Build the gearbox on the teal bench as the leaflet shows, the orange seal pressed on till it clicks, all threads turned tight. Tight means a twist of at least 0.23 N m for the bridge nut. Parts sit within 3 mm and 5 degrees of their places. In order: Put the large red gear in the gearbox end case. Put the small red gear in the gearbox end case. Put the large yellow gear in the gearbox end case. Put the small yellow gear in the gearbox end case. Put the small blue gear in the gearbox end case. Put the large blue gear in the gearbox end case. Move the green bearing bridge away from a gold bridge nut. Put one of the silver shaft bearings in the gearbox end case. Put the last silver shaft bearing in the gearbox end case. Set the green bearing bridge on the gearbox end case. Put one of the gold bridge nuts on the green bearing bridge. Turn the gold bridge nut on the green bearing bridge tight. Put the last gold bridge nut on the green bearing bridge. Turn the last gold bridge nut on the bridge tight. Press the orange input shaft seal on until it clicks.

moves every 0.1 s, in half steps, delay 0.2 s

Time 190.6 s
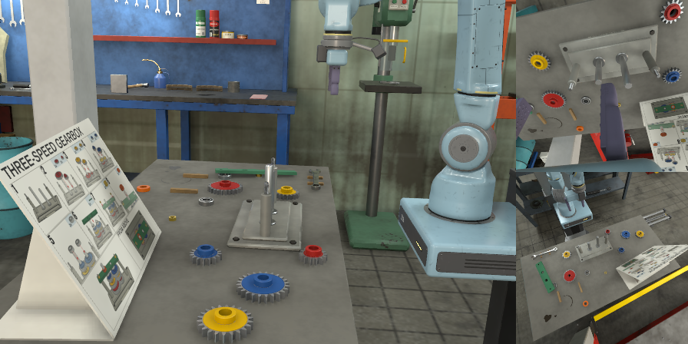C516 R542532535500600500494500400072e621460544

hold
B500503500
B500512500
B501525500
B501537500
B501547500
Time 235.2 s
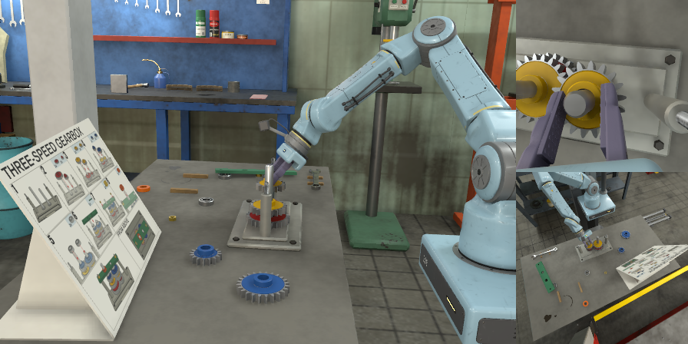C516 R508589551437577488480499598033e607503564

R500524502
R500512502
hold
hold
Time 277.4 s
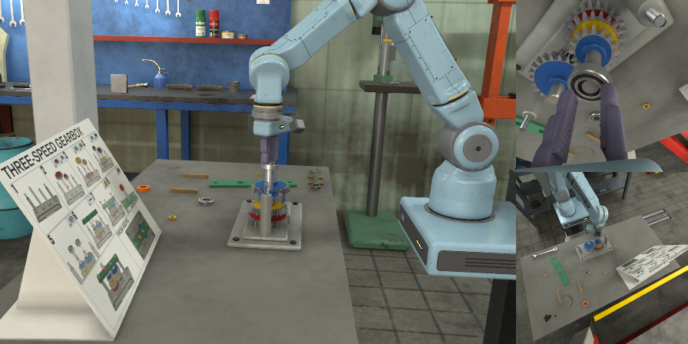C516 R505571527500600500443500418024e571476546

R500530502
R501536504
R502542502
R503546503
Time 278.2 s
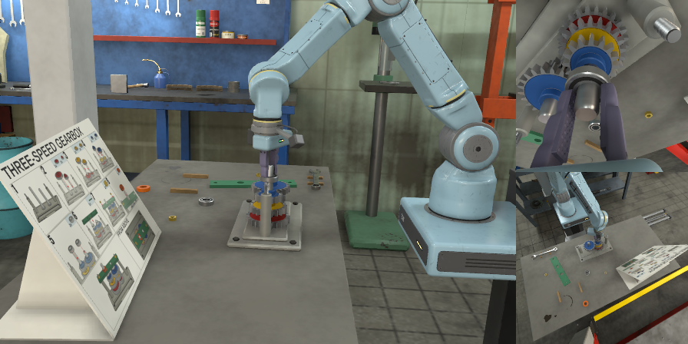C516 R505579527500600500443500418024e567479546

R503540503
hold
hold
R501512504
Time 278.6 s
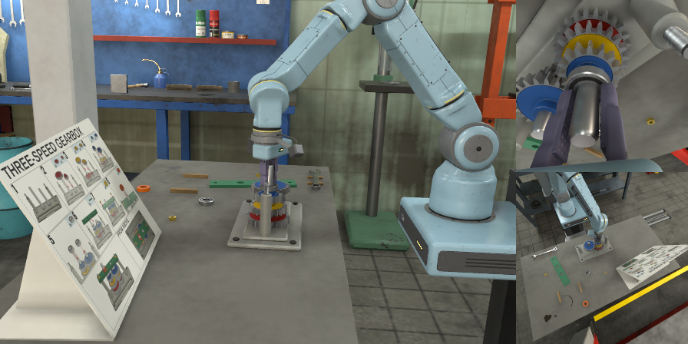C516 R505584527499600500443500418024e565481546

R501494504500502500507
R498468502
R490450502500500500510
R460470513500506500500
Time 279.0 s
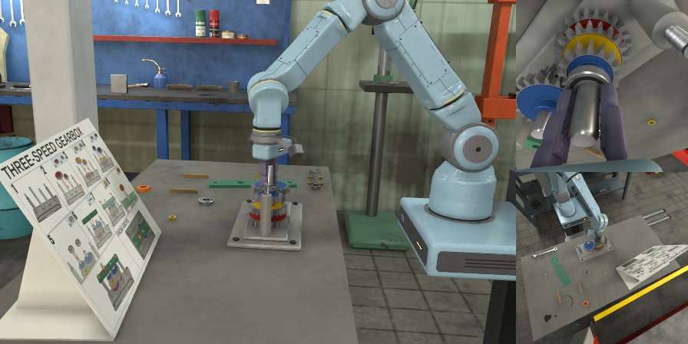C516 R505584527500600501442500418026e565481546

R429500531500514500507
R418524545500520500500
R421532557498524500507
R427538568498526500500
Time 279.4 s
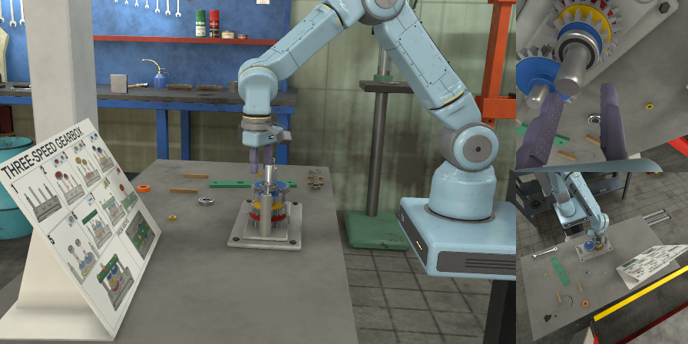C516 R497578530500600501438500421042e564482547

R437538574500526500505
R444540578500528500500e457552534
R446542580500528500500e457554538
R446542580500526502500e459558536
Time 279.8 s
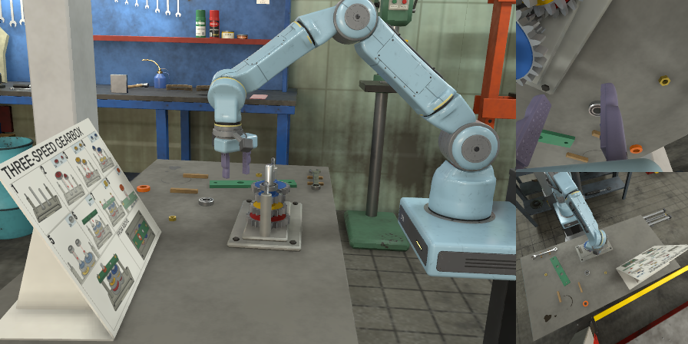C516 R482585544500600500425500434054e552493552

R445542576502524502500
R446546570500522500500
R450548561500518500500
R461544544
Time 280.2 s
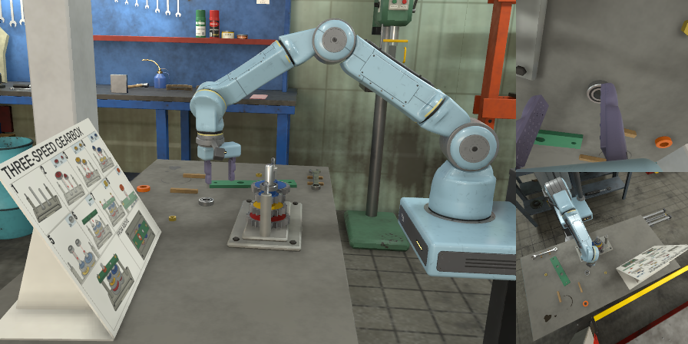C516 R470594562500600500413500451054e543507559

R473536527
R488520511
R497506503
hold
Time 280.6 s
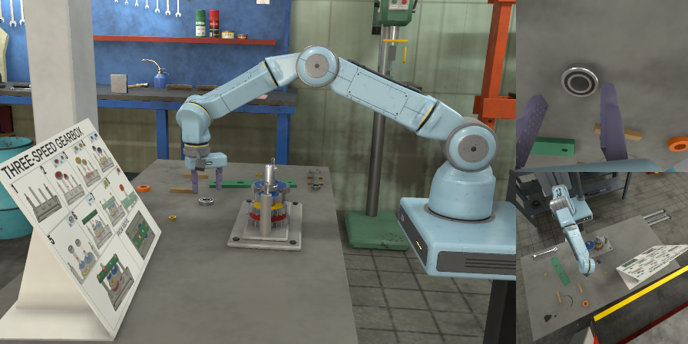C516 R461603572500600500409501458054e536520564

R500500500500502500500
hold
hold
R503518505
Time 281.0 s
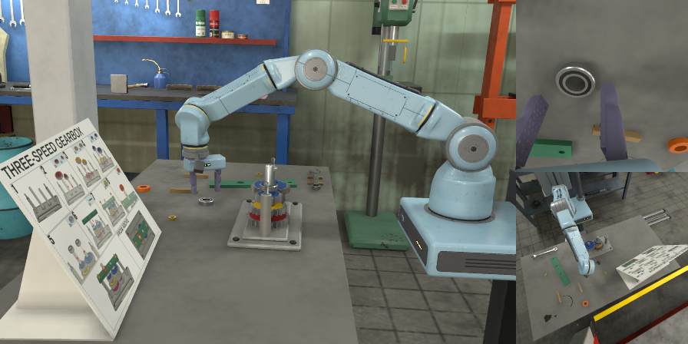C516 R461604572500600500409500458054e535521564

R507536511
R509540510
R505532505
R502518502
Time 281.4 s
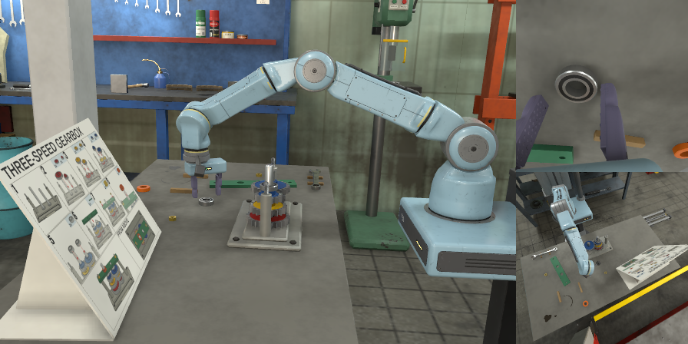C516 R461608573500600500409500459054e535523565

hold
hold
R500500500500500500476
hold
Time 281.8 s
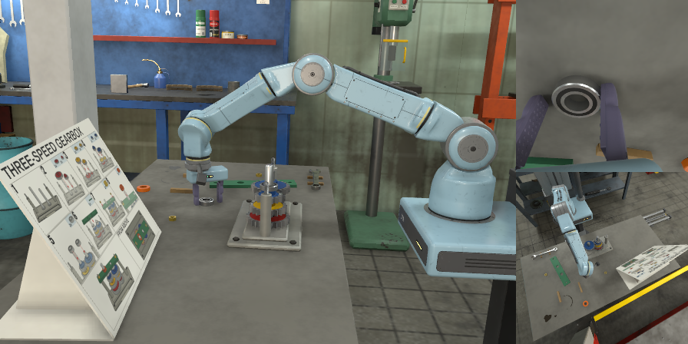C516 R462612574500600500409500459054e534524565

hold
hold
hold
hold
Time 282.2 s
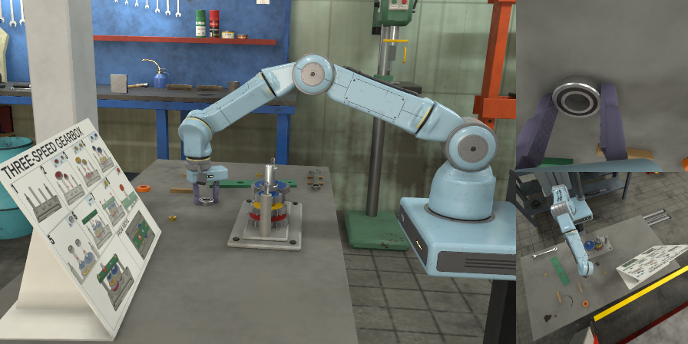C516 R462612574500600500409500459040e534524565

hold
hold
R505476497
R513452493
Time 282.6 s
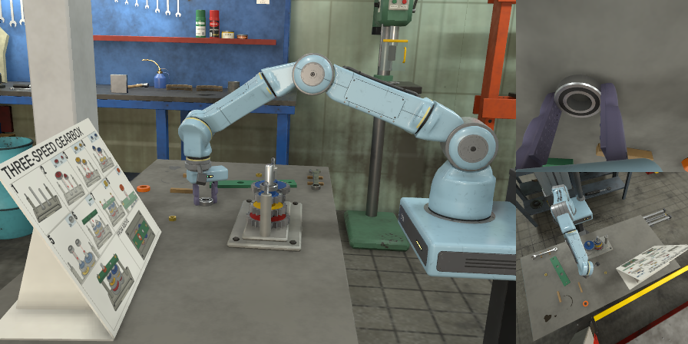C516 R462612574500600500409500459038e534524565

R532438480
R550440468
R564440459
R570442457
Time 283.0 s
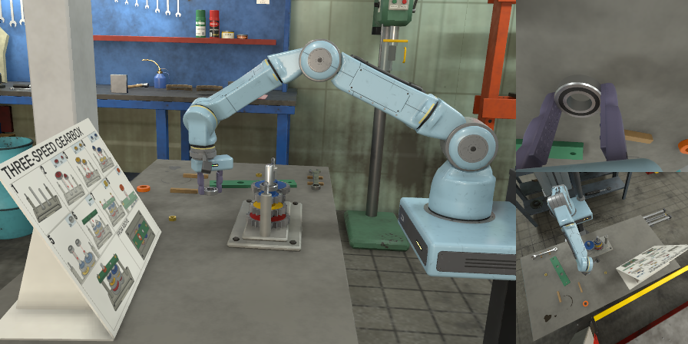C516 R467603571500600500409500459038e538516564

R570442457
R570442457e558426485
R568442456
R568442458
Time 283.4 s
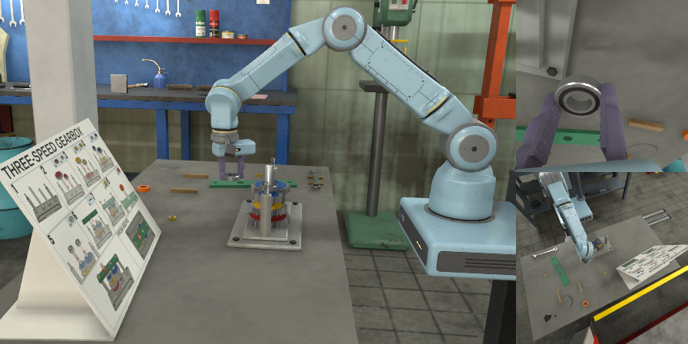C516 R482590562500600500409500459038e549497559

R566446458
R561454463
R549472470
R535488476
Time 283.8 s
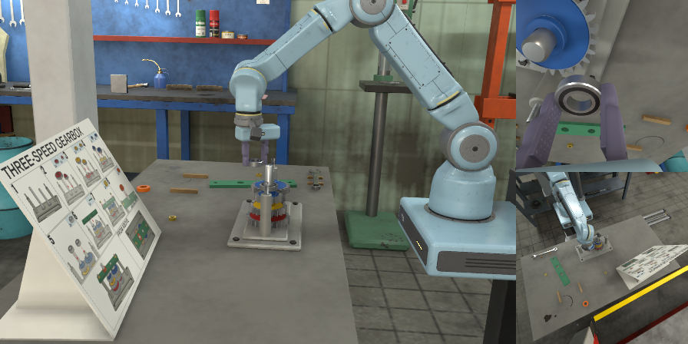C516 R497578553500600500409500459038e563483555

R518498488
R505500497
hold
hold
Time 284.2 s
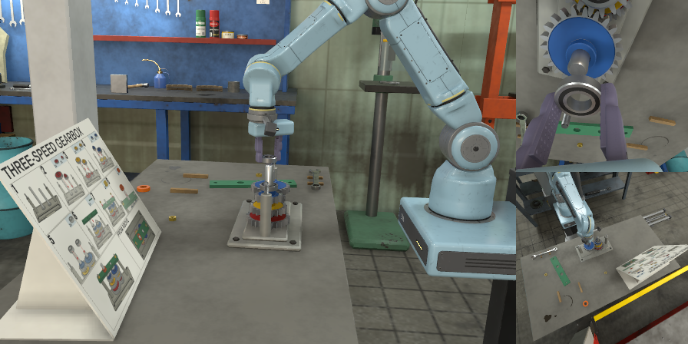C516 R503576548500600500409500459038e570478552

R505512495
R508524490
R508526488500500502500
R506522492
R505518497
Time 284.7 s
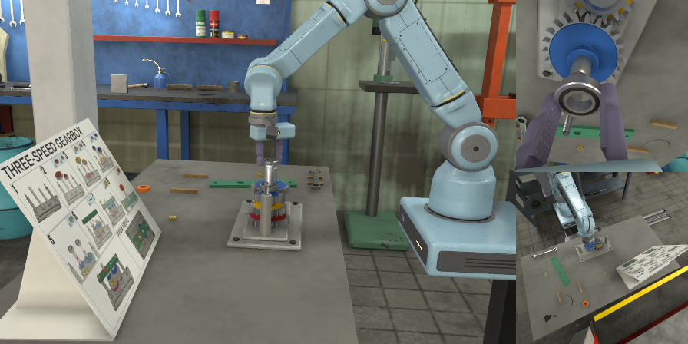C516 R504578547500600500409500458038e569478552

R500516500
R500520500
R500526500500500500490
hold
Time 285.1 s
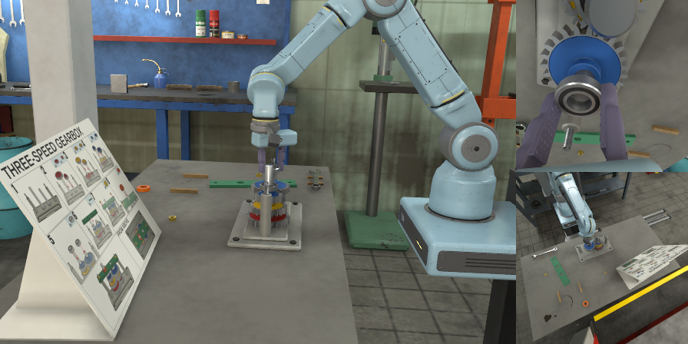C516 R505581546499600500409500458038e568479551

hold
hold
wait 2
R500522502
R500532502
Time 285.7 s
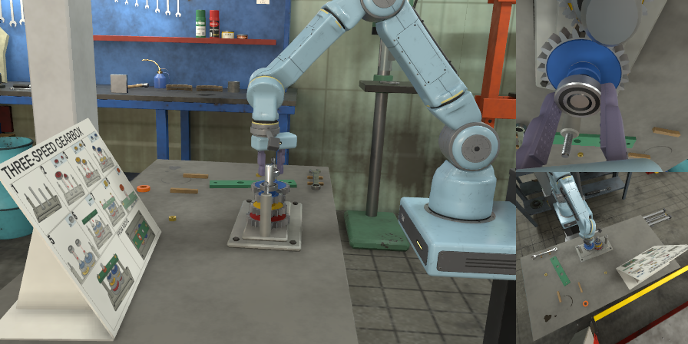C516 R505583546500600501409500459038e567480551

R500538502
R500534502
R500526502
hold
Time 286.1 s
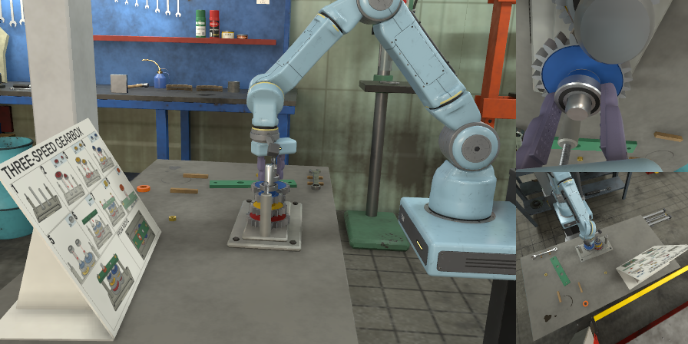C516 R505587546500600500409500459038e565481551

hold
R500510502498500500500
R500500502498500500513
R500498502
hold
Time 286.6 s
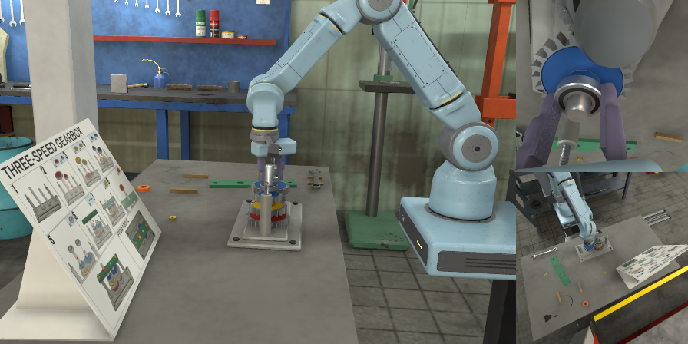C516 R505587546500600501409500458038e565481551

hold
hold
hold
R500498500
R498494498
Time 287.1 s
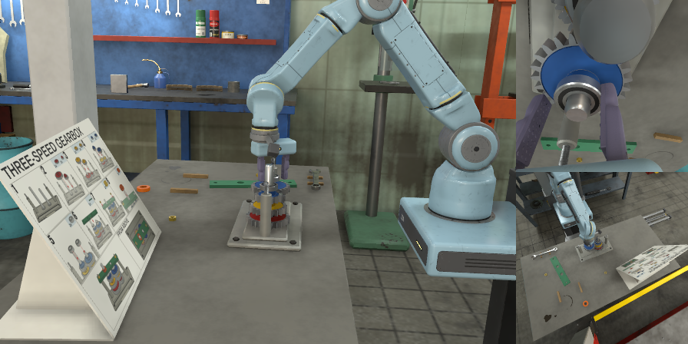C516 R505587546499600500409499458051e565481551

R496480499
R497466503
R495460524500508500500
R490464547500520500504
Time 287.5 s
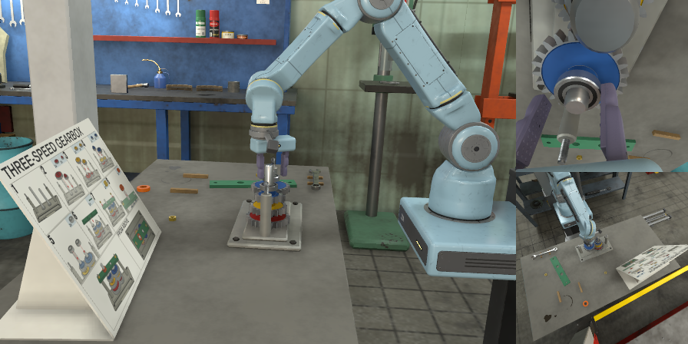C516 R504584546500600500409500458051e566480551

R488482574500538500500
R488502593500556500507
R490516599500568500500e485514534
R492520600500574500503
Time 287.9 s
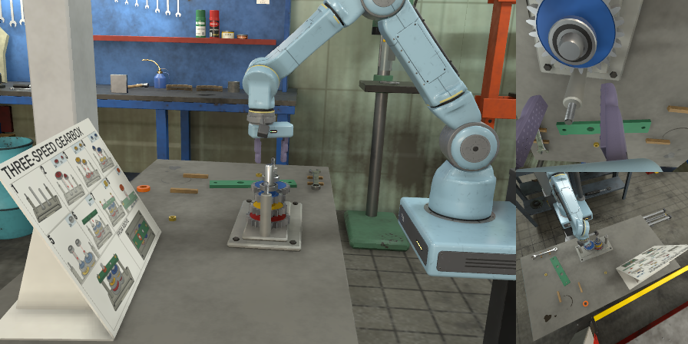C516 R502578558499600500402499478057e568479554

R494524602500576500500
R495528597500576500500
R495530597500580500500
R497530597500580500503
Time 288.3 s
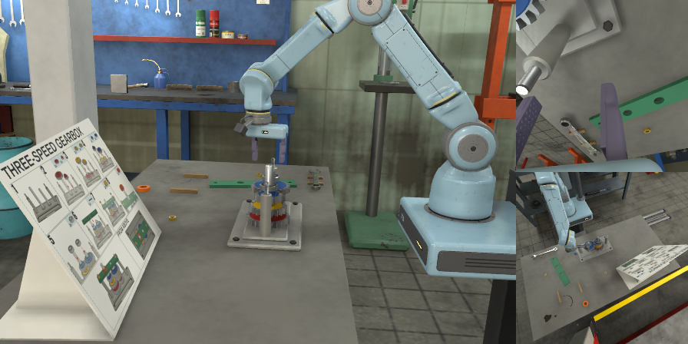C516 R501583580500600500406500533061e565482561

R497530595500578500500
R495530597500576500500
R494530600500572500500
R494530598500566500500
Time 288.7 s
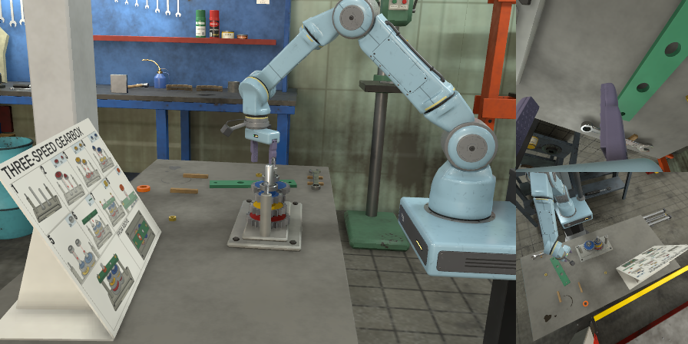C516 R500589601500600500441500581064e558489566

R492534590500554500500
R492538582502542500500e478550546
R495536559502522500500e485540540
R496530538500506502500e490530529
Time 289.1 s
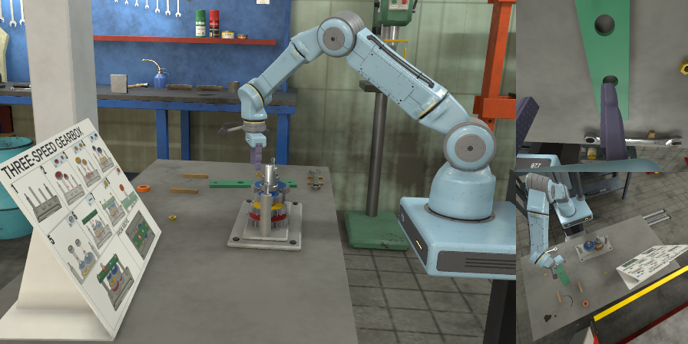C516 R499596621500600500484500599064e551500575

R498518519
hold
R500500500
hold
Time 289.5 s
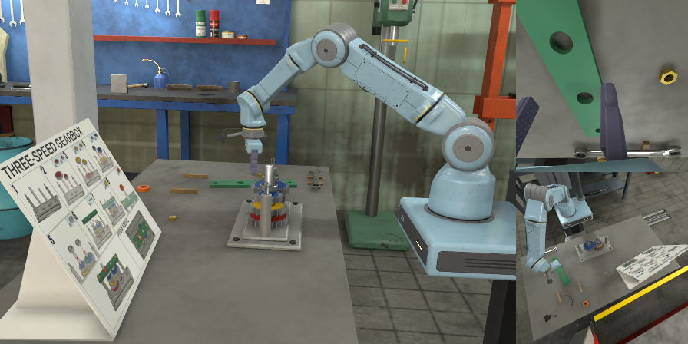C516 R498602629500600500490500600064e549507582

R500504498
R500524498
R499546496500498498500
R501550496
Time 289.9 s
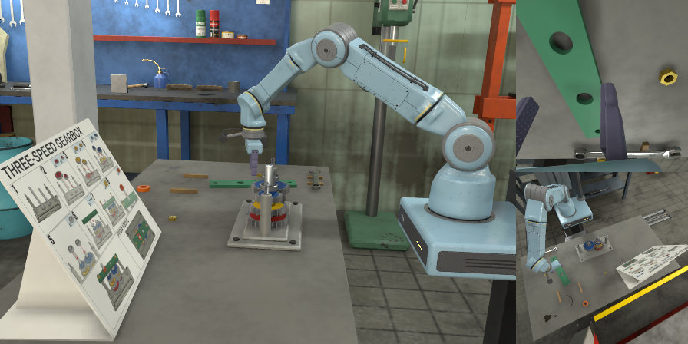C516 R498602629499600500490500599064e549507582

R501538494
R501520496
R500508498
hold
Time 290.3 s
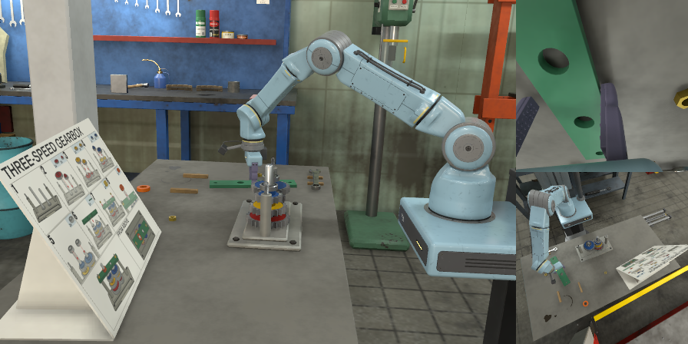C516 R498612628501600500489500599064e546512582

R500500500500500500477
hold
hold
hold
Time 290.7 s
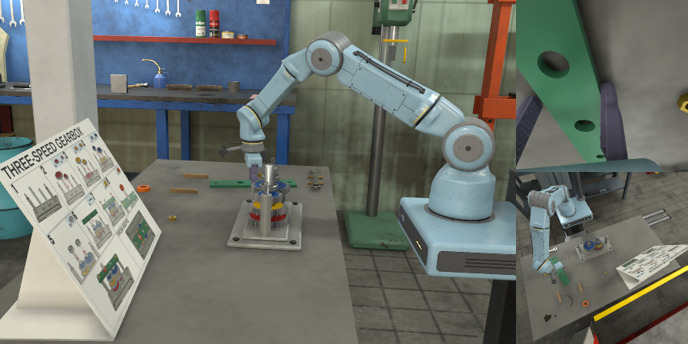C516 R498612628501600500489500599056e546512582

hold
hold
hold
hold
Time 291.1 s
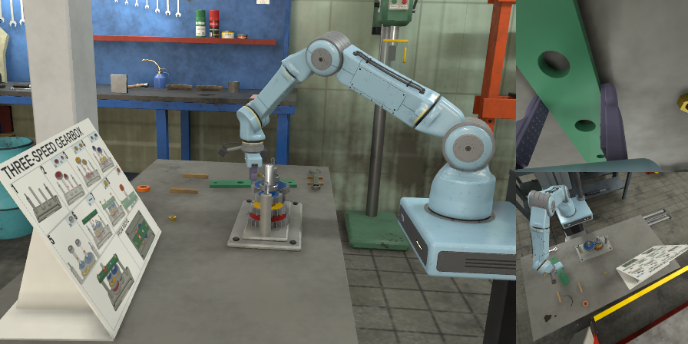C516 R498612628501600500489500599052e546512582

R500474498
R500448490500496500500
R503430467500484502500
R504426444500474500500
R504426427500466500500
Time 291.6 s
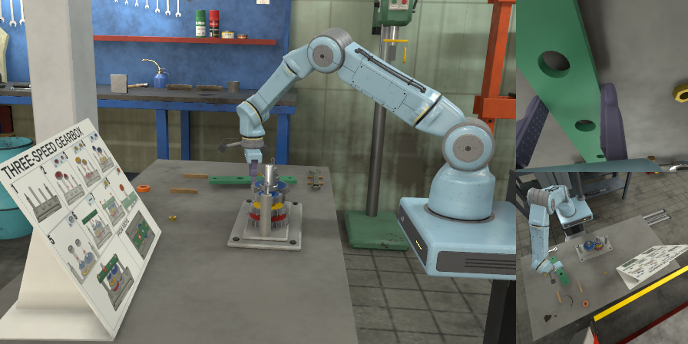C516 R498607627500600500488500599051e547509581

R505432421500462500500
R506438419498458498500
R509438414498454498500
R511442413500454500500
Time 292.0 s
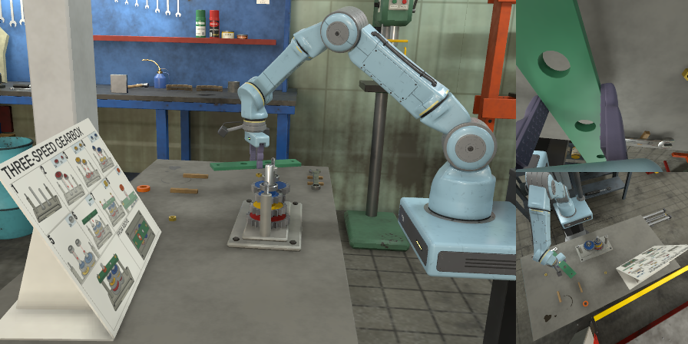C516 R499594615500600501468499595051e554496571

R513446413500454500500e544452467
R517452412500452498500
R521454413500452498500
R523458411498454500500
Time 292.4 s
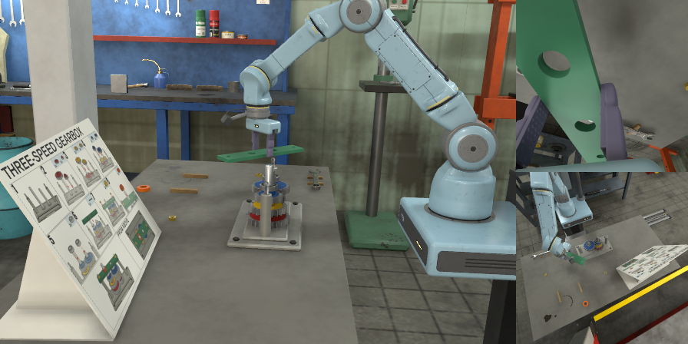C516 R501580594500600501434499576051e563484563

R524462408498454500500
R528466406500454498500
R529472403500456498500
R532480405500460500500
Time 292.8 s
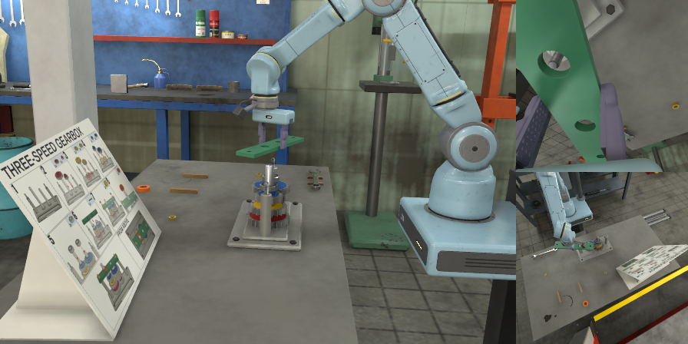C516 R506571575499600500412499548051e573476556

R532486405500464500500
R530494405500470498500
R526502414500480498500
R518510436498490500500
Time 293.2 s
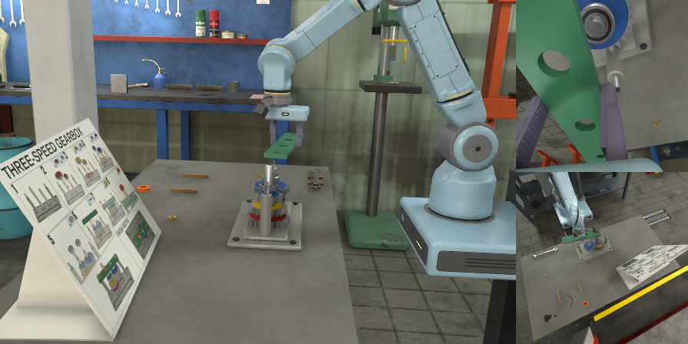C516 R512566553499600501402499518051e581471548

R515514456
R507508478
hold
hold
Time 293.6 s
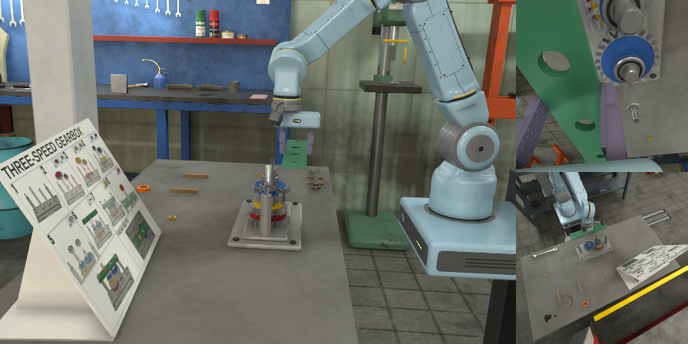C516 R517568539499600500400499508051e583470544

hold
R478498501
R455500502
R444500505
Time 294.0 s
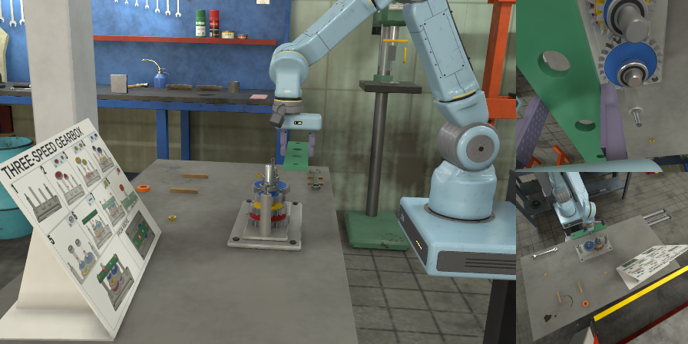C516 R517569538499600500400499508051e583470543

R444500505502498500500
R454504504
R467508501500500500500
R484510502
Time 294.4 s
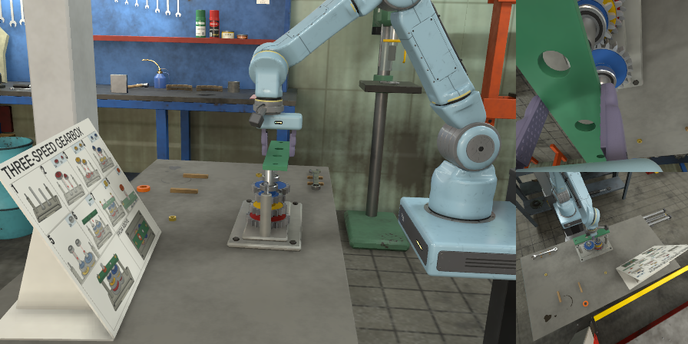C516 R505569539500600501400500508051e575474543

R496512501
R500512500
R502512500
R502516500
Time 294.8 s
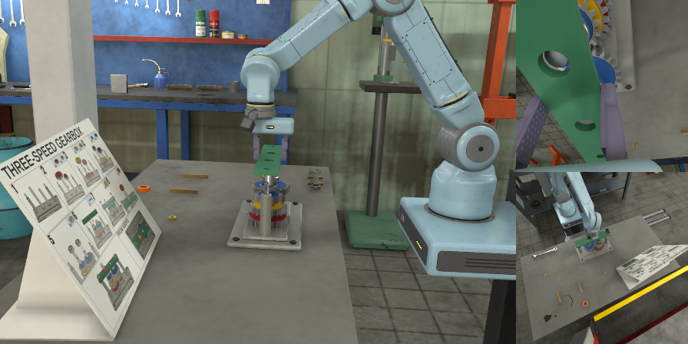C516 R501572539500600500400499508051e571477543

R500516500
R500508500
R500502500
hold
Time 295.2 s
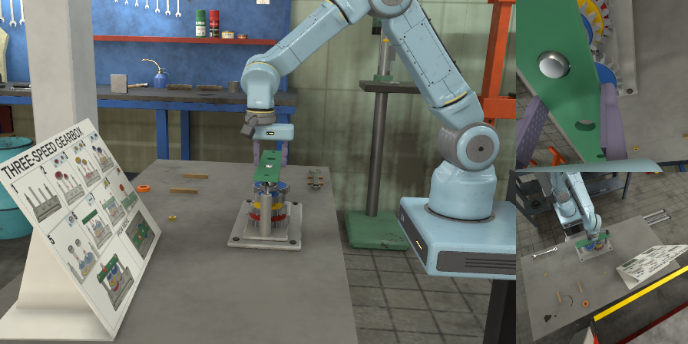C516 R502576539500600500400499508051e569478543

hold
R502502500e497502507
R502506500500500498500
R500506502
R500506500502500498500
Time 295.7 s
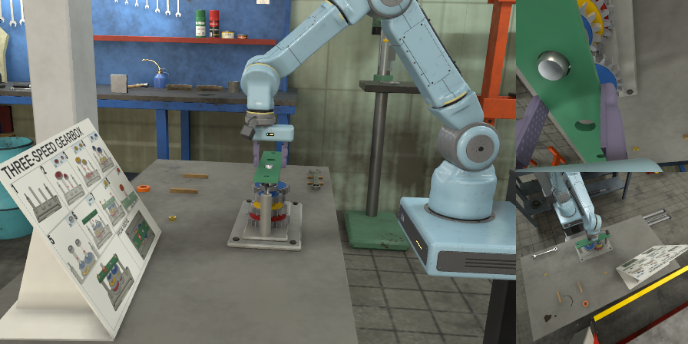C516 R502576539500600500400500508051e569478543

R500508500
R500512500
R500514500
R502516500
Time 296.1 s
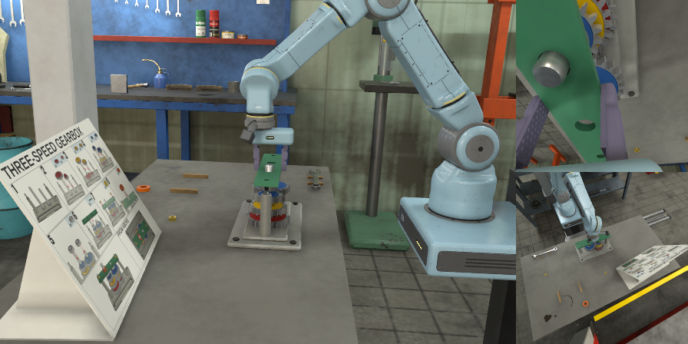C516 R502578539501600501400501508051e567479543

R502516500
R500514500
R500508500
hold
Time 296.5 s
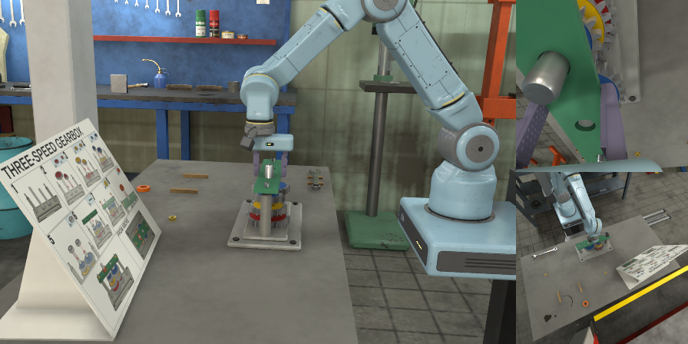C516 R502582539501600501400501508051e565481543

hold
R500502500500500500510
hold
hold
